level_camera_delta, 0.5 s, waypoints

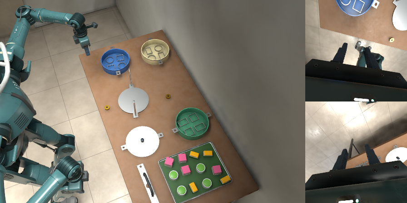R -309 1189 348, -1 100 0, -10 0 100, 48. L -380 1188 1089, 0 100 -1, 42 -1 -91, 48. Base. Camera 1435, -1 85 53, 100 1 0

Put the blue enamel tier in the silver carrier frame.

R500500500500500499500 L500500500500500500500 B516493520
